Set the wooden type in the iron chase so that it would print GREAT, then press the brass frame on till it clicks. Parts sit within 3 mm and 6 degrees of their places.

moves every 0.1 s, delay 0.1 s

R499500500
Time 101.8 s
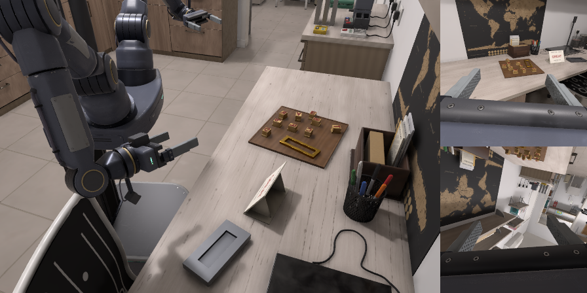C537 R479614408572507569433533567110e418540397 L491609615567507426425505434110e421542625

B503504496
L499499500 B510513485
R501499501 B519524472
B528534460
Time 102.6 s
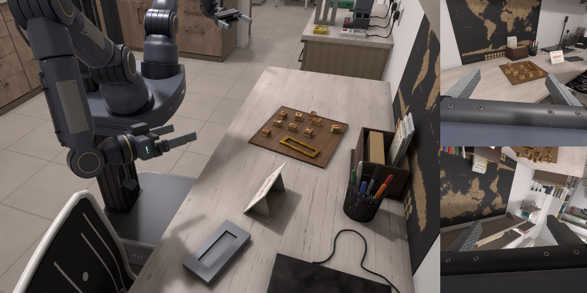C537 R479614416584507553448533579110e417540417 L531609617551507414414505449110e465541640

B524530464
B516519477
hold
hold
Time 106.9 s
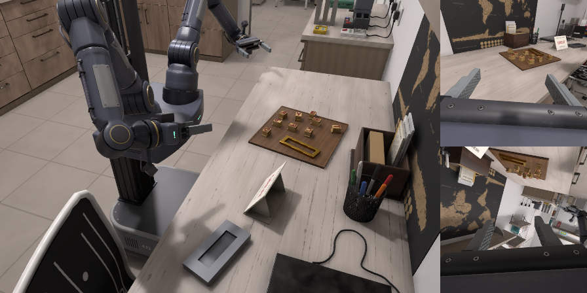C537 R494620431571530563430537562054e423554447 L546642615545507411411505456110e482574643

R538517532482481510500
R538516532481480509500
R538516531480480507500
R538515530480481505500
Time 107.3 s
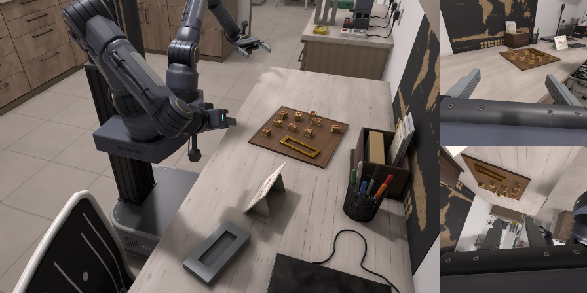C537 R511627445544557569411537527038e429556442 L546642615545507411411505456110e482574643

R538515529480481504500
R539515529479480503500
R539515528479480501500
R540514528479480499500
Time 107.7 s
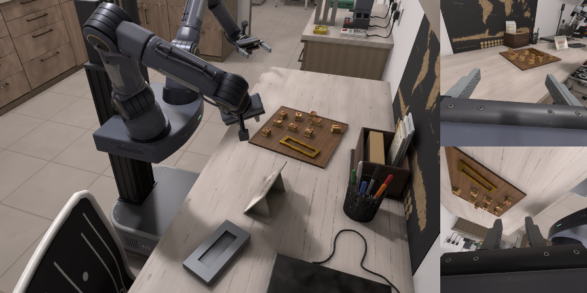C537 R528634458521579557407534487038e446561438 L546642615545507411411505456110e482574643

R539513527480481497500
R541514528480480496500
R542514527480480494500
R542513527480480493500
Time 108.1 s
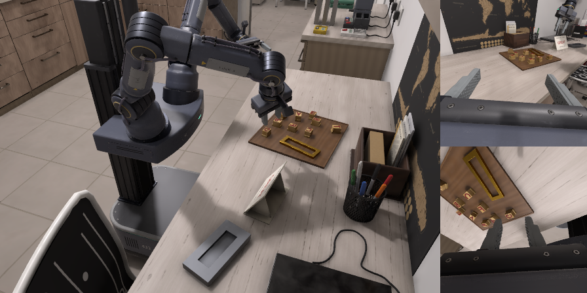C537 R549641471510594533420527447038e467566443 L546642615545507411411505455110e482574643

R543512527480480491500e543513525
R544512527481480490500
R544512527483480488500
R544512527484480487500
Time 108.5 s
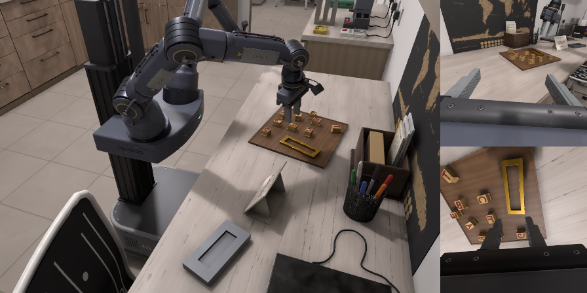C537 R566646482516598512440519422038e485572455 L546642615545507411411505455110e482574643

R545513527485480486500
R546513527486480485500
R544514524487481484500
R540514521489482484500
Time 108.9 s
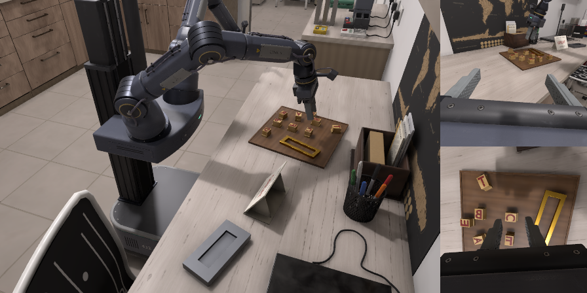C537 R588652496537593497472508404038e496579468 L546642615545507411411505456110e482574643

R533513516491485487500
R525510512493488490500
R515506506496493493500
R508503502499496496500
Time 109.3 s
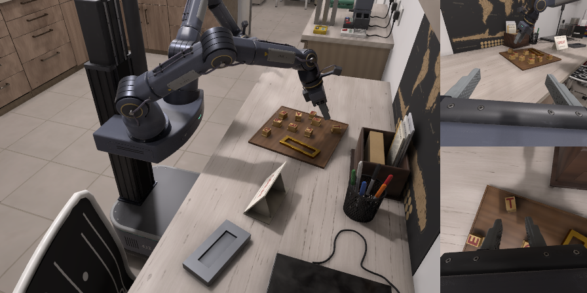C537 R600657502551586495490500400038e501584474 L546642615545507411411505456110e482574643

hold
R500500498500500499500
hold
hold
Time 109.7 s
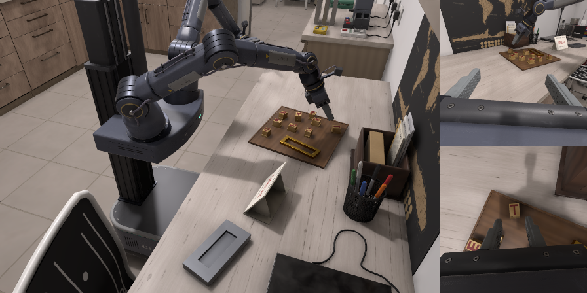C537 R601657502553585496492500400038e501584474 L546642615545507411411505456110e482574643

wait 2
R498499499
R497499498
hold
R499498499
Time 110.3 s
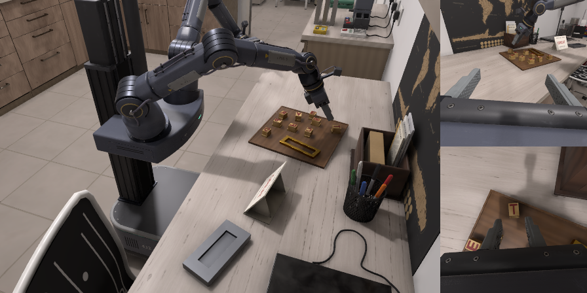C537 R601657502553585496492500400038e501584474 L546642615545507411411505456110e482574643

hold
R499499500
R501503500
R505509499
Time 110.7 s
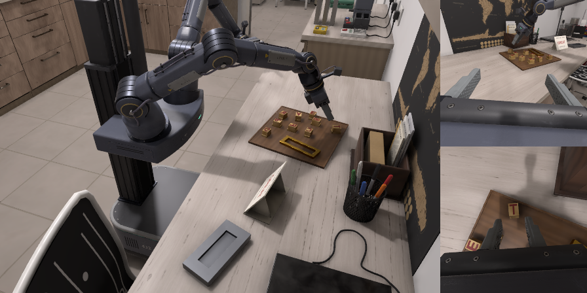C537 R601658502553585496492500400038e501584474 L546642615545507411411505456110e482574643

R510517498
R514524498
R514525498
R511520498500500500500
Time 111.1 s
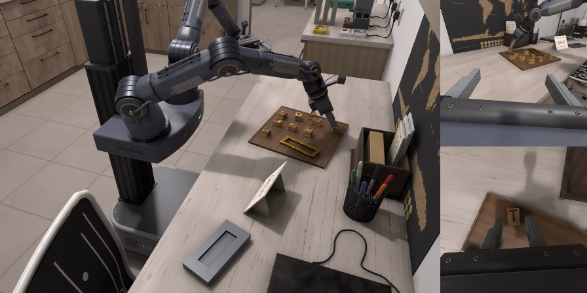C537 R607667501553585496492500400038e506593476 L546642615545507411411505456110e482574643

R507511498
R502504499500500500500
hold
R499499500
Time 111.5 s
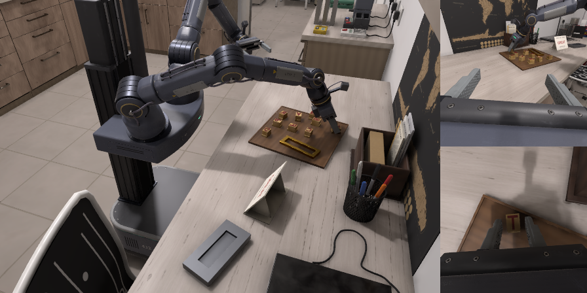C537 R609670501553585496492500400038e508597477 L546642615545507411411505456110e482574643

R499499500500500500462
hold
hold
R499499499
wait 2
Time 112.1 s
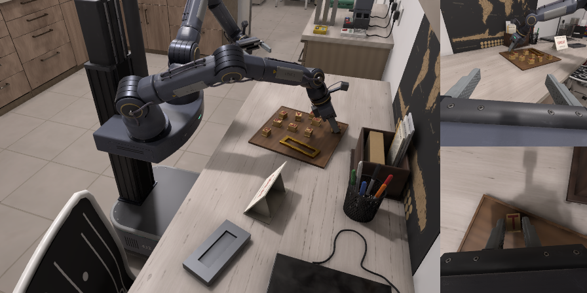C537 R609670501552585496492500400021e508597477 L546642615545507411411505456110e482574643

hold
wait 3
R499496500e501502498
R499493499
R498486497
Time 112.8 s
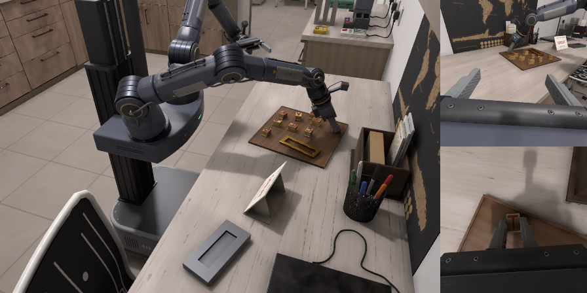C537 R609670501552585496492500400021e508597476 L546642615545507411411505456110e482574643

R495479495500501499500
R490472490500502499500
R484467482500503500500
R477466473500504500500
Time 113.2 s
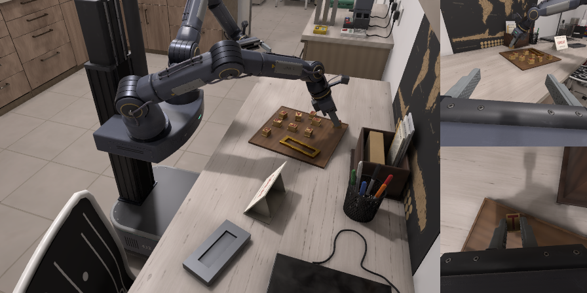C537 R605658497553585494489500401021e503588473 L546642615545507411411505456110e482574643

R471469466500505499500
R465474459500505499500
R462479456500506499500e465470471
R460483454500506499500
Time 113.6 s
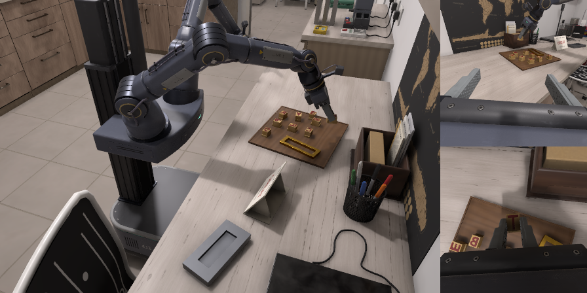C537 R593648482554584491483500401021e489573461 L546642615545507411411505456110e482574643

R459485452500506499500
R459486451500506499500
R459486452499506499500
R459487452499506500500
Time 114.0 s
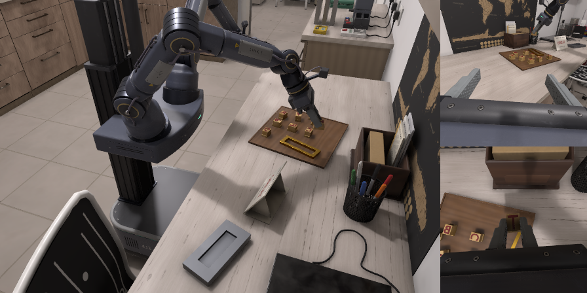C537 R574641459555582485473500404021e471562452 L546642615545507411411505456110e482574643

R459488453500506500500
R458488450500507499500
R459489452500506499500
R460491453499506499500
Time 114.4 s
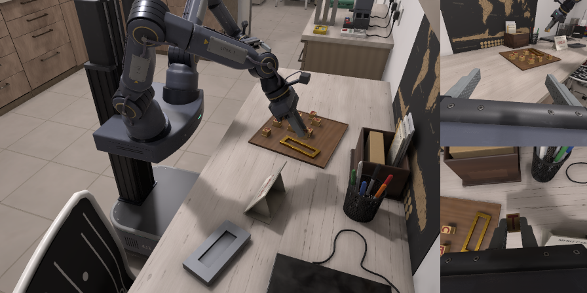C537 R556636439554582480464500407021e453556448 L546642615545507411411505456110e482574643

R458492451499506499500
R459494451499506499500
R458496450500507499500
R458499452500506499500
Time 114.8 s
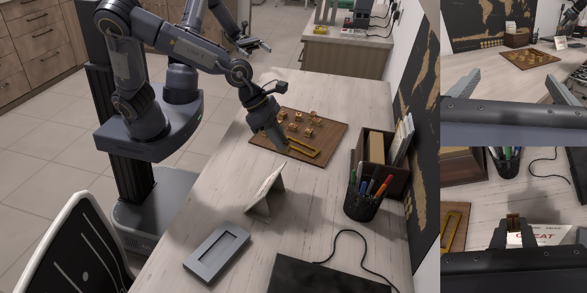C537 R540634420553581474457500410021e438553448 L546642615545507411411505456110e482574643

R458502452499506499500
R460508453499506499500
R460514453499507499500
R463521457499506499500
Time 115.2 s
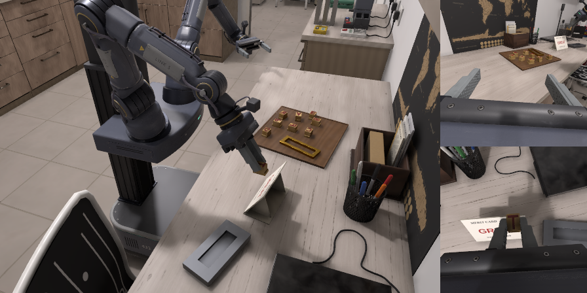C537 R523636400552580469448500414021e430552449 L546642615545507411411505456110e482574643

R466529461499506499500
R472535468499506499500
R477538474499506499500
R484534482499504500500
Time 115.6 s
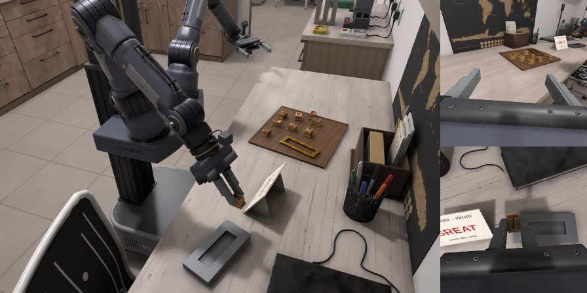C537 R509651383550578463440500420021e431556442 L546642615545507411411505456110e482574643

R489529489500503500500
R494519494
R497510497500501499500
R498503499
